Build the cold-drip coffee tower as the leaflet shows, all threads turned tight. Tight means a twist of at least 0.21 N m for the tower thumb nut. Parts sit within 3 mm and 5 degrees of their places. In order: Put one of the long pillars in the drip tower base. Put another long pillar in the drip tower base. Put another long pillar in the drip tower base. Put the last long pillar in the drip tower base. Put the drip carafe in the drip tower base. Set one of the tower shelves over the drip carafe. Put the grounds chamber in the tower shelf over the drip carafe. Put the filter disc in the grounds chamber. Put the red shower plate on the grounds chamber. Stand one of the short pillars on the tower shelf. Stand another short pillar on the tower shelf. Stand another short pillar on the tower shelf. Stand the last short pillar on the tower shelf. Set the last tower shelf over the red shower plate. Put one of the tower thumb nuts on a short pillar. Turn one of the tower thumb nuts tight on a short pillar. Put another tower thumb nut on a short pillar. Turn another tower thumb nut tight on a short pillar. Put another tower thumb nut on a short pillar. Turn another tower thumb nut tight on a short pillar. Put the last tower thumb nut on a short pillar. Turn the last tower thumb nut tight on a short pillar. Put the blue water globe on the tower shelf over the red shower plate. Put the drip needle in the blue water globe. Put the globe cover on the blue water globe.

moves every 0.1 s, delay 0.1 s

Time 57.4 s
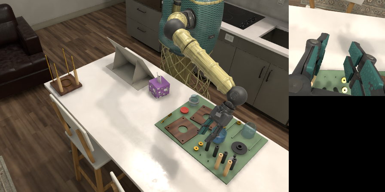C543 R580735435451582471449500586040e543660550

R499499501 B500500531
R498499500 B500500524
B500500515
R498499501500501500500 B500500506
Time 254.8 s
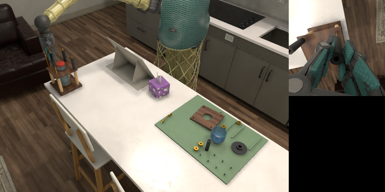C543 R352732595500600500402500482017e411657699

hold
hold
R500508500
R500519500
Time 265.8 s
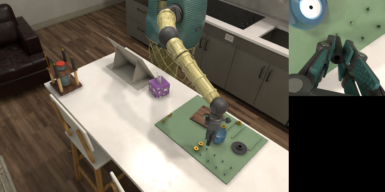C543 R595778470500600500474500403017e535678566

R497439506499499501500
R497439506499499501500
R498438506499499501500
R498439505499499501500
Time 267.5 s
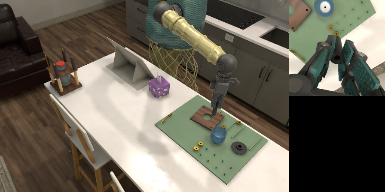C543 R593721474499600495478495403017e527650577

hold
hold
B500500498
B500500492
B500500484
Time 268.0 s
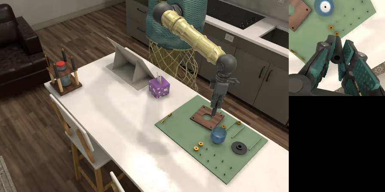C543 R592721474499600495477495403017e526650577

B500500475
R498499500 B500500466
R498499501 B500500458
R498499501 B500500451
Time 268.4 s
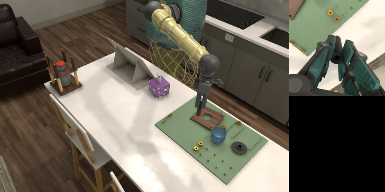C543 R568721474498600495469495405017e515650582

B500500444
B500500438
R499499502 B500500433
B500500428
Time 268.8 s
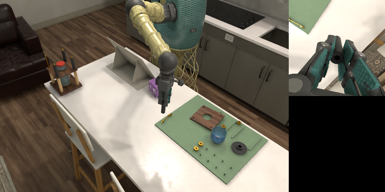C543 R520721480498600496452495412017e489650595

B500500424
B500500422
B500500421
R501498501 B500500420
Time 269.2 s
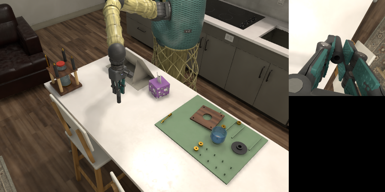C543 R461721501497600496433495426017e457650620

B500500419
R501498501500500501500 B500500420
B500500423
B500500426
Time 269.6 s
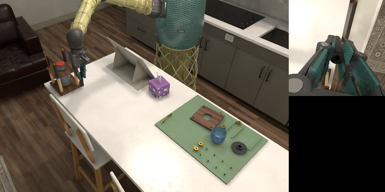C543 R406721537496600497417495444017e432650653

B500500430
R502499500 B500500435
B500500441
R502499499 B500500447
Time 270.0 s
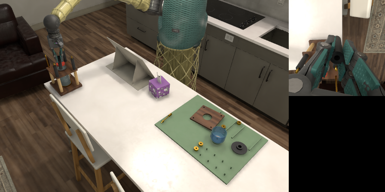C543 R367721578495600498407495463017e416650687

R503499499 B500500454
R503499499 B500500461
R502499498 B500500470
B500500478
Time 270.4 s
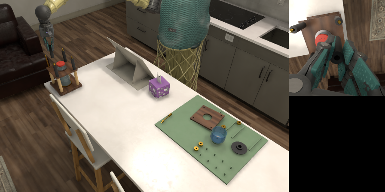C543 R348721608495600499403495476017e410650711

R502499498 B500500487
R503499498
hold
hold
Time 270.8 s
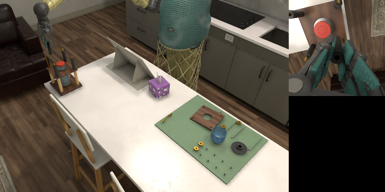C543 R344721615495600499402495479017e409650718

hold
hold
R492501504
R484503508500501500500
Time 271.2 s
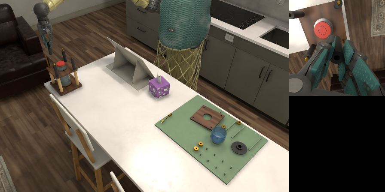C543 R344721615495600499402495479017e410650718

R477505511499502500500
R474505513499502501500
R481506510
R490506505500501501500
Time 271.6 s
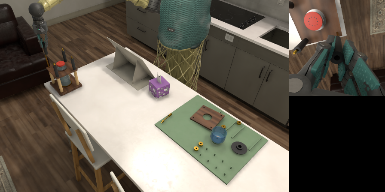C543 R333724620495600499402494481017e407654718

R497503502
hold
hold
R501499500
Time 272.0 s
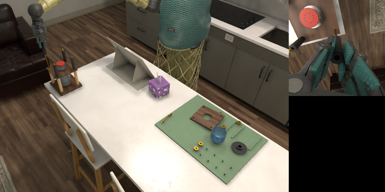C543 R332725620494600499402494482017e407655718

R500500500
R501499499
R502499499
R502499499
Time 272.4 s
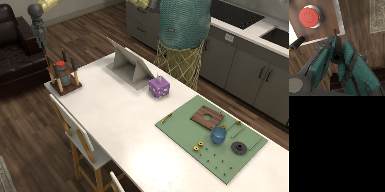C543 R331725620494600499402494482017e407656718

hold
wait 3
R501499501
R500499502
hold
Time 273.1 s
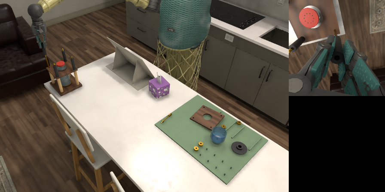C543 R331726620494600499402494482017e407656718

hold
hold
R502499499
hold
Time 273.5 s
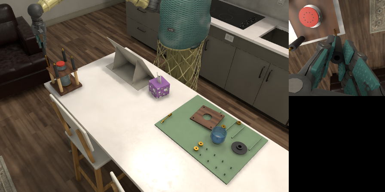C543 R331726621494600499402494482017e407656718

R501499499
hold
hold
hold
R502502500
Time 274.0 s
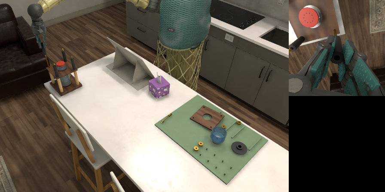C543 R331726620494600499402494482017e407656718

R502505500
R502506500
R502506500
R502506501
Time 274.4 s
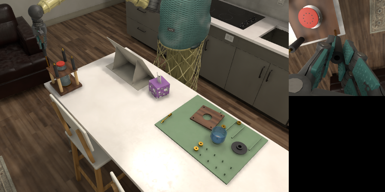C543 R332728620494600499402494482017e406656718

R501506501500500499500
R499507500501500496500
R497507499502500494500
R498504499
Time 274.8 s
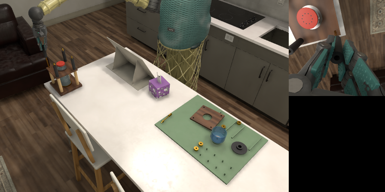C543 R331731621496600498402495482017e406658717

R500500499
hold
hold
R501509500
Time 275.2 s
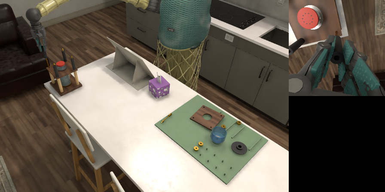C543 R330732620499600500402499482017e406661714

R500520499
R500530500
R501535500
R501534500
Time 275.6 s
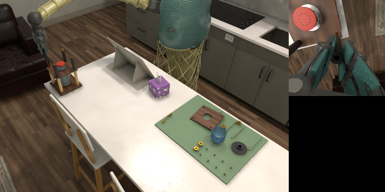C543 R330740620499600500402499482017e404664714

R501529500
R501520500
R501513500
R501505500
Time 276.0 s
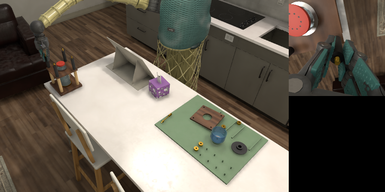C543 R330753620499600500402499482017e403669714

hold
hold
R500503500
R500505500
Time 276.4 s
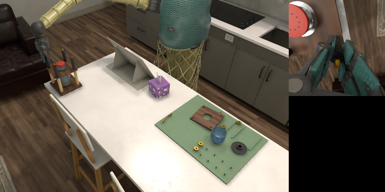C543 R330754620499600500402499482017e403669714

R501500500
hold
hold
hold
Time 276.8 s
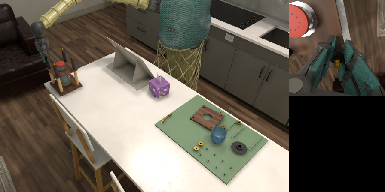C543 R330754620499600500402499482017e403669714

hold
hold
R500500501500500500523
hold
hold
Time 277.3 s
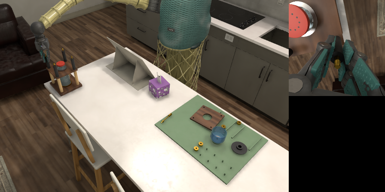C543 R330754620499600500402499482018e403669714

hold
R501494500
R502482500
R507470498500498500536
